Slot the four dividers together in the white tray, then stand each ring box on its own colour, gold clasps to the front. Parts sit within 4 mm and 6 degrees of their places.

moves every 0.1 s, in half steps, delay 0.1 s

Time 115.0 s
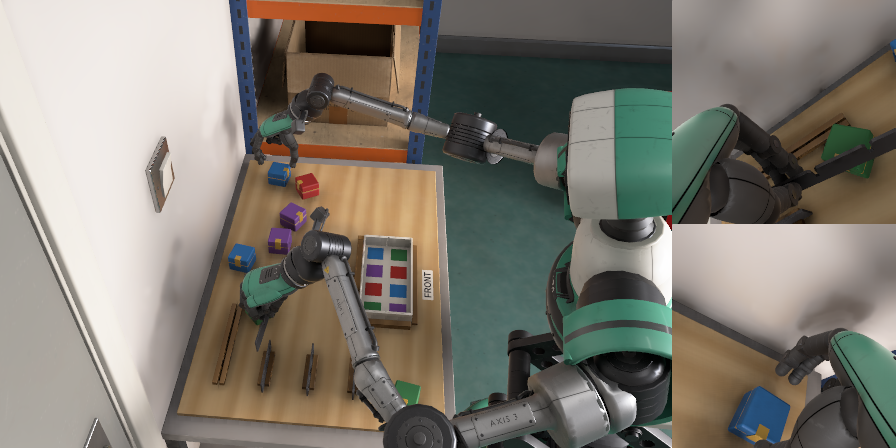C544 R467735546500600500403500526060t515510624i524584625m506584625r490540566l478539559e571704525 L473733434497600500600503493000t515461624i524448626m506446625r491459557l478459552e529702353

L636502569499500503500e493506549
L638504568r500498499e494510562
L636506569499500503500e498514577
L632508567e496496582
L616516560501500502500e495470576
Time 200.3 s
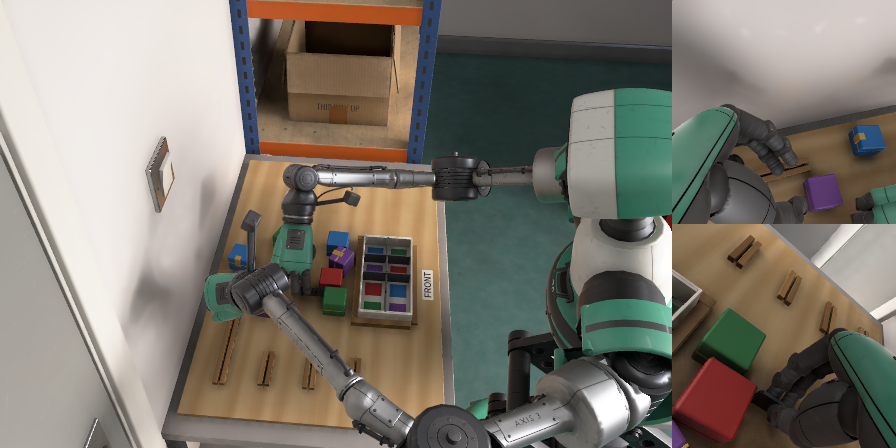C544 R485746458499600499490499400000t515541624i524555625m506554625r490540563l479539557e562715505 L462717432526575561596474491026t515474624i524433626m506432625r490460566l478461560e532681339

R502484499r500500497l500500498
R500466500
R499436503497498502500r500501497l500501498
R499412506490494506500e493468511 L503498501502500499500
R496400517472488519500t501510497i499494498r500501498l500501498e503478524 L507496507510500494500
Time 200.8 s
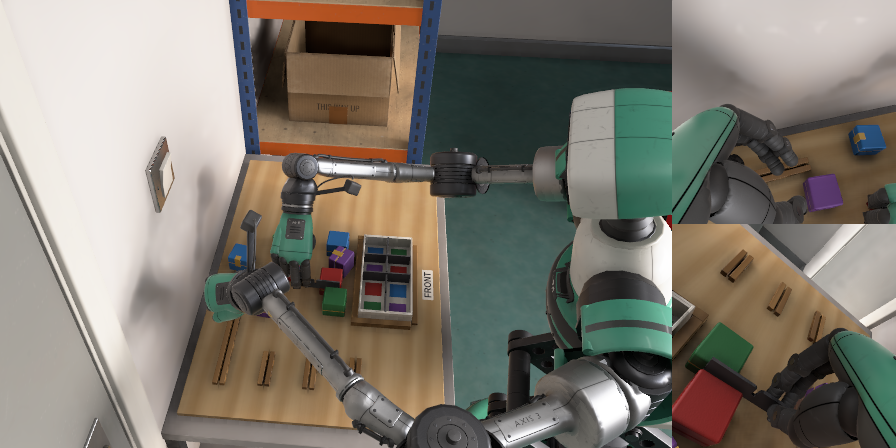C544 R485736458498600498491498400000t515541624i524555625m506554625r490540559l479540554e561712505 L462717432526575561596473491026t515474624i524433626m506432625r490460566l478461560e532681339

R493402528454480533500 L511492519522500482500
R490406537444476543500r500501498l500501498 L523486538542502465500
R488410538441476550500 L534484556559504450500
R487412536439476554500 L540482565568504439500
R486414534441478557500t501511496r499501499 L543480570574506436500
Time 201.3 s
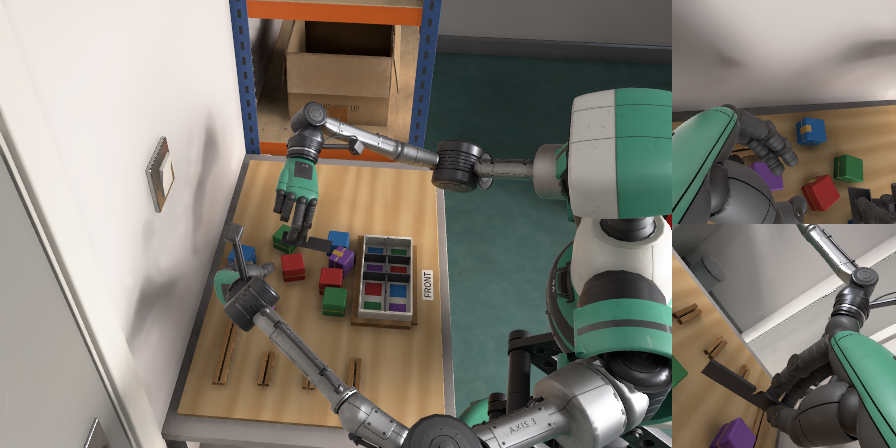C544 R482711464471584455517458411000t515540624i524554625m506554625r490542556l478542551e564711511 L468713442544541580586453477026t515474624i524433626m506432625r490460566l478461560e532688340

R485418533445482559500 L546480571574506436500
R487424529450484556500 L545482569569506441500
R489442521463490544500 L534486552554506455500e512586539
R494464513477494528500 L522490531536504471500e512568535
R497482507488498515500 L508494514517502485500e507538519
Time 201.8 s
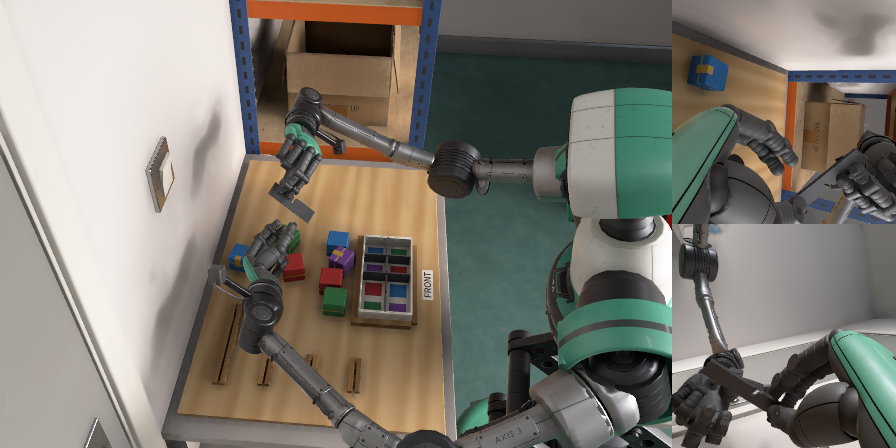C544 R478691470451540422552442437000t515541624i524554625m506554625r490542556l478542551e562711508 L478706458550470581557441443026t515474624i524433626m506432625r490460566l478461560e532710348

hold
hold
L503498501
R502500499 L504498502t500497500i500503500m500502500
L509498515503508498500t500495500i500506500m500505500
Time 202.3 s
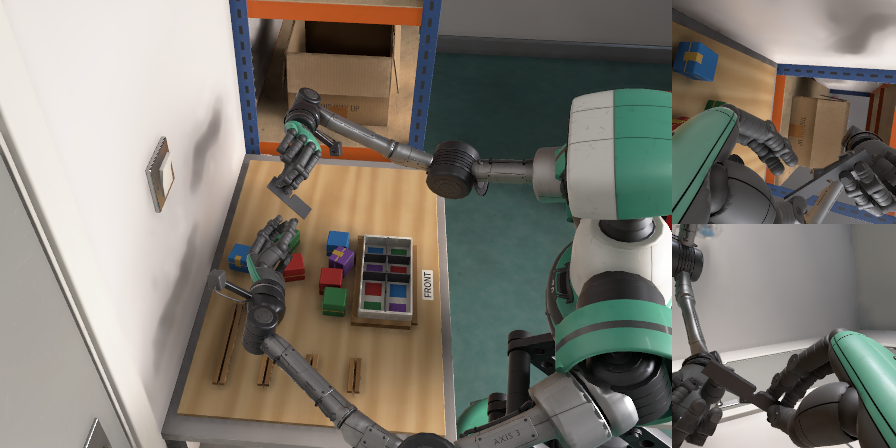C544 R478689471450535421555442440000t515541624i524554625m506554625r490542556l478542551e561710507 L478705459549465579555441440026t515474624i524433626m506432625r490460566l478461560e533714350

L516496530507512496500e498518543
L519492535505510497500t500496500i500506500m500505500
L518490529t500496500i500506500m500505500
L512490516t500496500i500506500m500505500
Lt500496500i500506500m500505500
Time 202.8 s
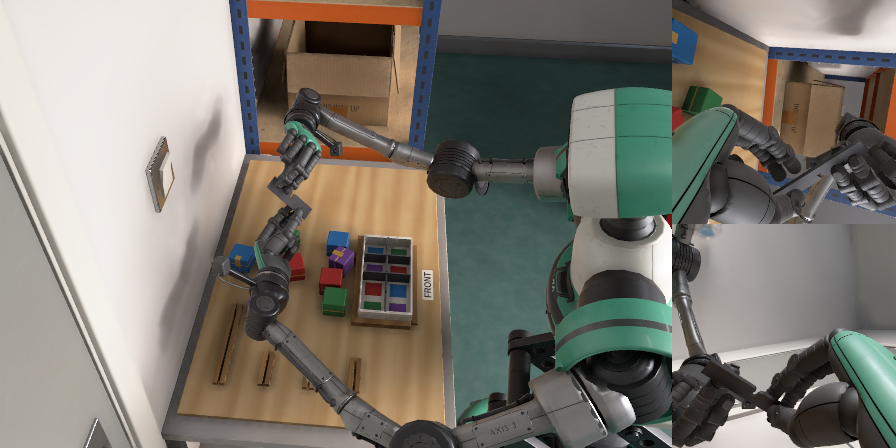C544 R478689471450535421554442440000t515541624i524554625m506554625r490542556l478542551e561710507 L482703465553461575549442435011t515467624i524442626m506440625r490460566l478461560e533716357

Lt500496500i500506500m500505500
Lt500496500i500506499m500505500
Lt500496500i500504499m500505500
Lt500499499m500500499
Lt500495498i499504499m500501499r500500499l501500499
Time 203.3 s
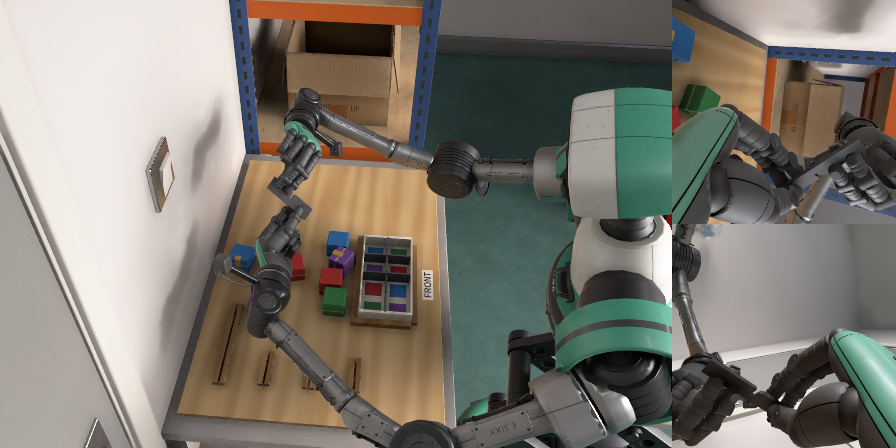C544 R478689471450535421554442440000t515541624i524554625m506554625r490542556l478542551e561710507 L482703465553461575550442435001t515463625i524448626m506447625r490460566l478461560e533716357

Lt501490497i498506498m500502498r500500497l501500497
Lt501489496i498507497m500504498
Lr500500497l501500497
Lt501490496i498508497m499504498r500500497l501500497
Lt501490497r500500497
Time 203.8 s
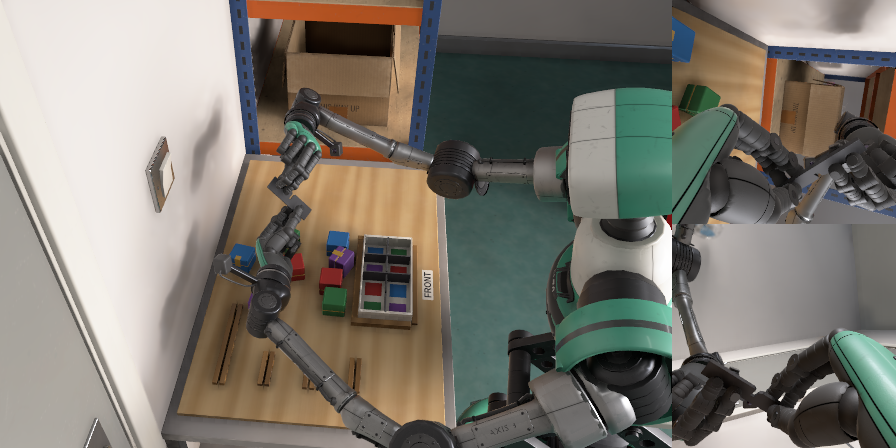C544 R478689471450535421554442440000t515541624i524554625m506554625r490542556l478542551e561710507 L482703465553461575550442435000t515461624i524448626m507447624r490460563l479461557e533716357

Lr500500497l500500498
Lr500500497l500500498
hold
Lm500503499r500499498l500499498
Rt501508497i499495498m500496498
Rt500503499i500498499m500499499
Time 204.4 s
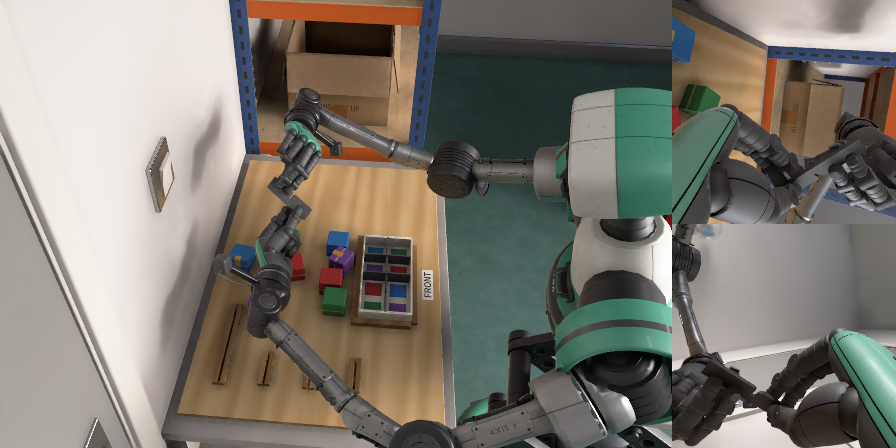C544 R478689471450535421554442440000t515540624i524554625m506554625r490542556l478542551e561710507 L482703465553461575550442435000t515462624i525448626m506447624r491459558l479460552e533716357

Rt500499500i500501500m500501500 Lr499499499l500499499
Rt500499500i500502500m500501500
Rt500498500i500502500m500502500
Rt500498500i500502500m500502500 Lr500499499l500499499
Rt500494500i500505500m500506500r500499501l500499501
Rt500489500i500510500m500510500r501497503
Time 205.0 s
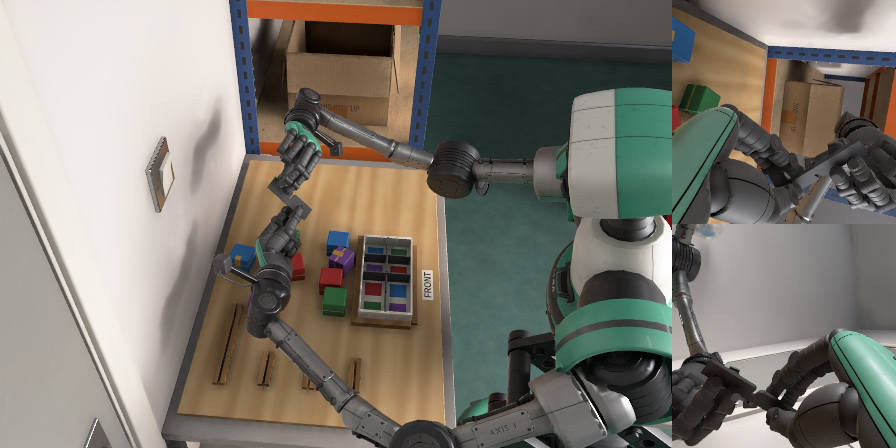C544 R478689471450535421554442440005t515538624i524557625m506558626r490542556l478542551e561710507 L482703465553461575550442435000t515462624i524448626m506447624r490458557l478458551e533716357

Rt500488500i500511500m500511500r500499506l501498505
Rt500491500r500499504l501499504
Rr500500503
Rr500500502l501499503
Rr500500502
Rr500500502l500499503
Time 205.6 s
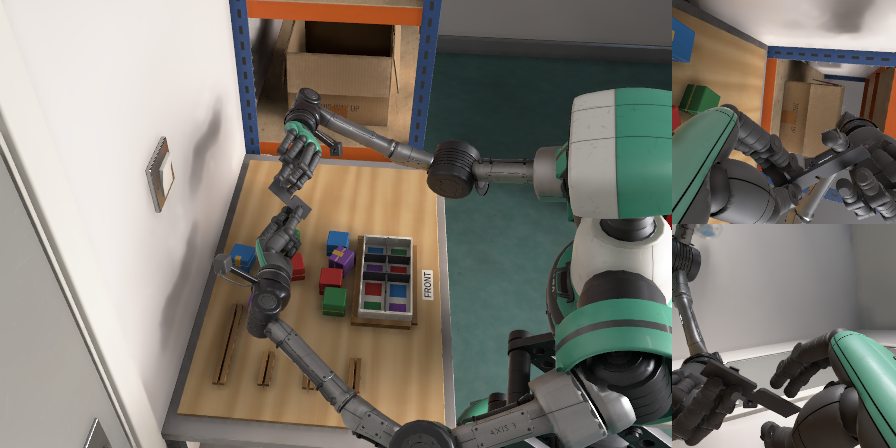C544 R478689471450535421554442440029t515525624i524569625m506569626r490540562l479539556e561710507 L482703465553461575550442435000t515462624i524449626m506447625r490458556l478458551e533716357

Rr500500502
Rr500500502
Rr500500502l500501501
Lm500505498r500499499
R501498502
R508494509
R514490519 L499500498
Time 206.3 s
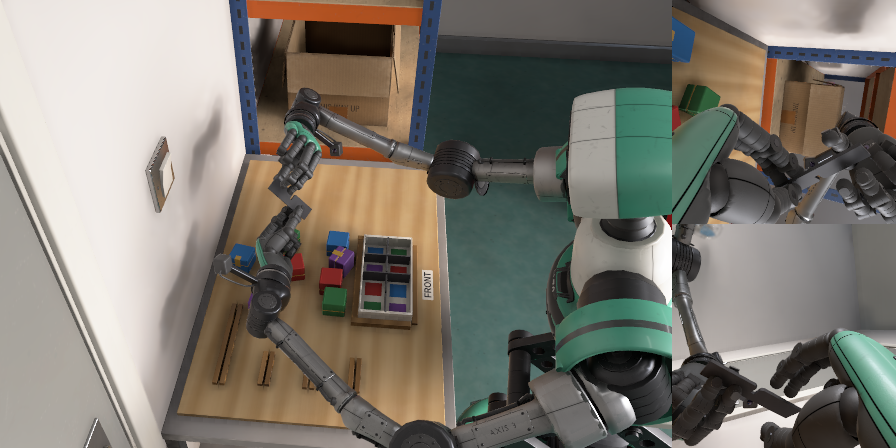C544 R478689471450535421554442440030t515525624i524569625m506569626r490540566l478539559e561710507 L482703465553461575550442435000t515462624i524449626m506447625r490457556l478458551e533716357

R527482540 L495506489
R534474556 L493510481498498508500
R533476550 L504518476492492533500
R522484531 L521520478487488559500
R511492514 L538522481483490579500
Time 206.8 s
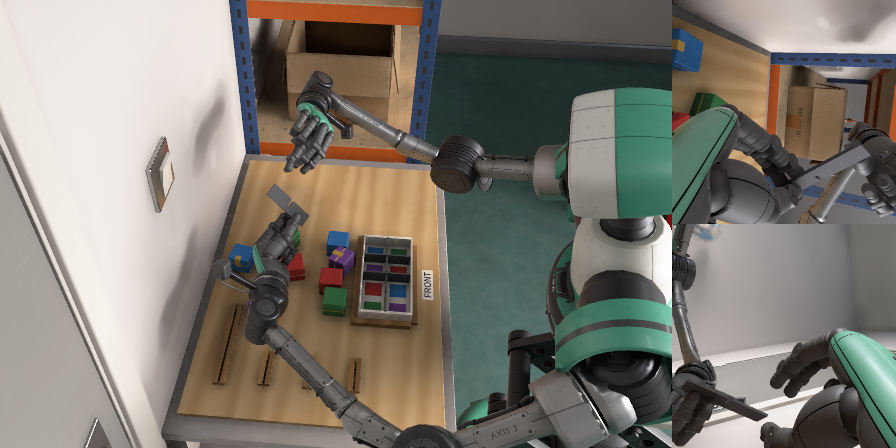C544 R484685481450535421554442440030t515525624i524569625m506569626r490540566l478539560e564711512 L482706462555468577556446438000t515462624i524449626m506447625r490457556l478458551e534717354

L550520486482494589500e513486441
L556520492480502594500
L555520494480510594500
L556520496479518592500
L556522496476526592500
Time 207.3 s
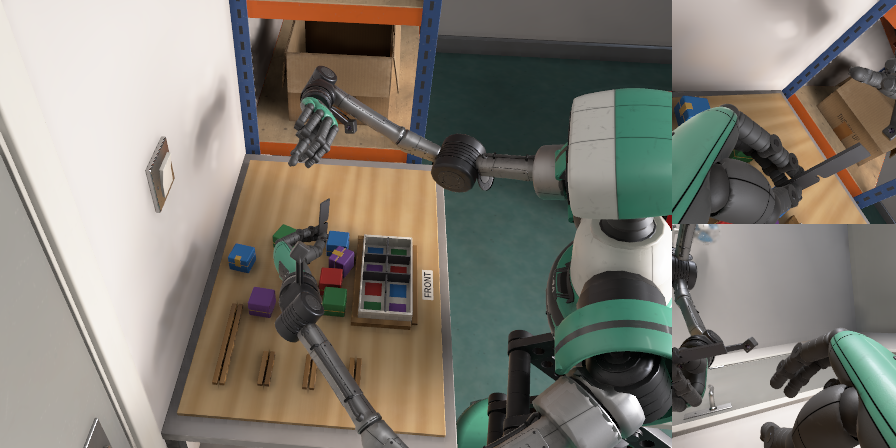C544 R485684482450535421554442440030t515525624i524569625m506569626r490540566l478539560e565711513 L494713459556527579583493444000t515462624i524449626m506447625r490457556l478458551e537714341

L559522497474532588500e496476486
L557522498471540583500e491470494
L558524499468546578500
L559524501463550574500
L562528502459554567500
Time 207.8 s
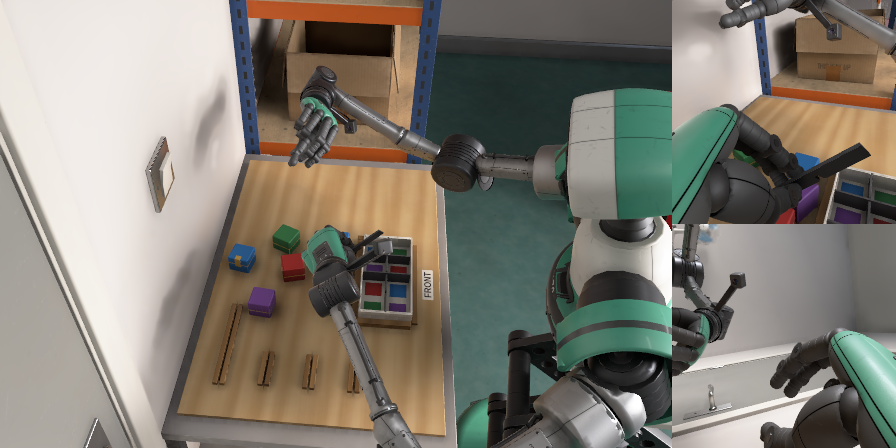C544 R485684482450535421554442440030t515525624i524569625m506569626r490540566l478539560e565711513 L508721458534579551549531419000t515462624i524449626m506447625r490457556l478458551e536708338

L559530501456556562500
R500500500 L549542500459550548500
L537554499467540534500
L521554499482522516500
L509544499493508504500e499506506
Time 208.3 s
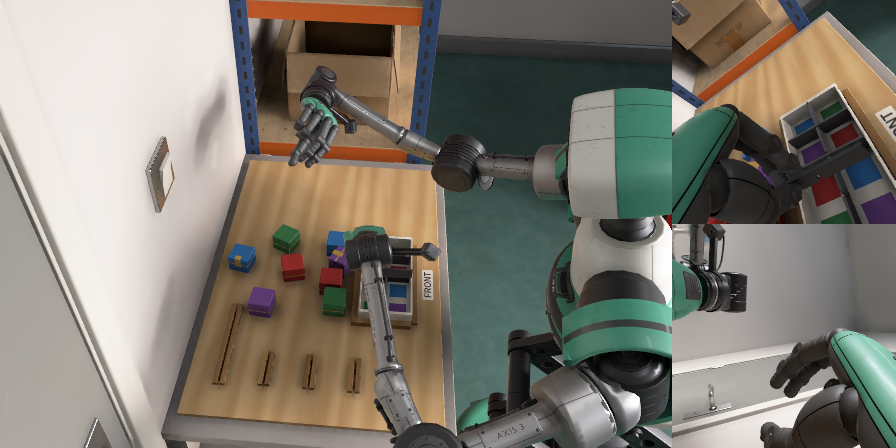C544 R485684482450535421554442440030t515525624i524569625m506569626r490540566l478539560e565711513 L520732456502599510496510401000t515462624i524449626m506447625r490457556l478458551e531702347

L500526500
L500508500t503489497m500505497
hold
hold
L498504501497492502500
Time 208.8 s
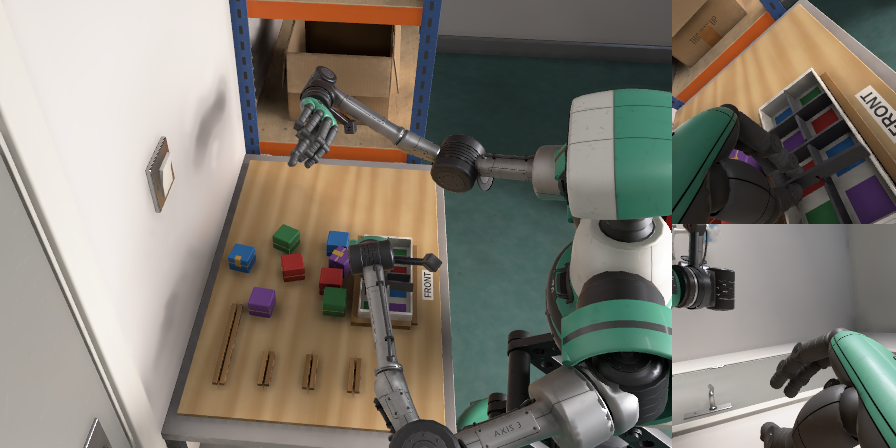C544 R485684482450535421554442440030t515525624i524569625m506569626r490540566l478539560e565711513 L521738456501600507492507401000t516462624i524449626m507448624r490457556l478458551e531703347

L494508501494486501500
L495508503496488500500
L498508501
L500512500
L502514499
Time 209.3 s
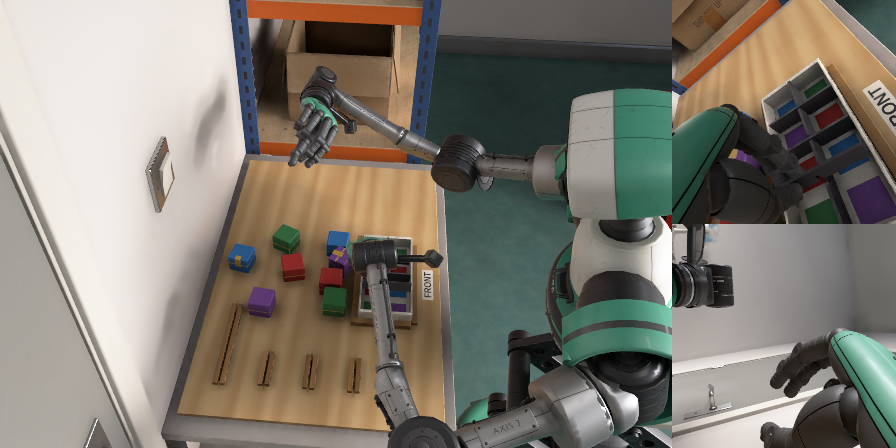C544 R485684482450535421554442440030t515525624i524569625m506569626r490540566l478539560e565711513 L520740457500600504499504400000t516462624i524449626m507448624r490457556l478458551e530703348

hold
L500504500
L500500500
hold
L502500499
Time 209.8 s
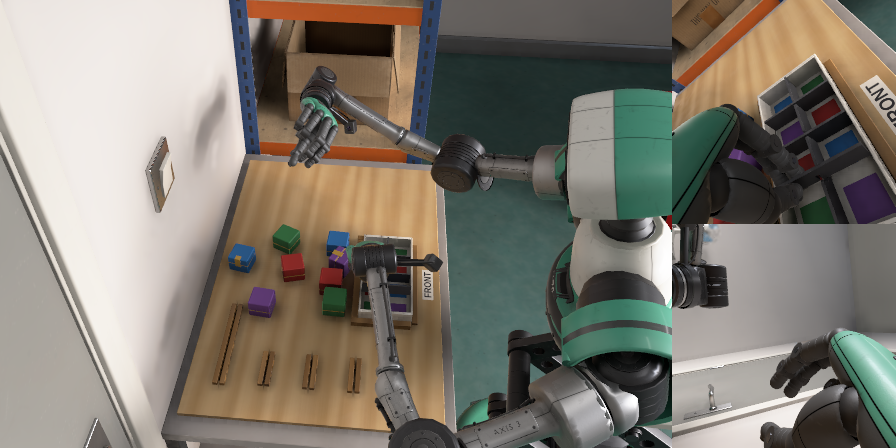C544 R485684482450535421554442440030t515525624i524569625m506569626r490540566l478539560e565711513 L520742456500600504499504400000t516462624i524449626m507447624r490457556l478458551e531704348

L500510500499498503500
L500520500499498506500
L503524501
L503520501
L500512500
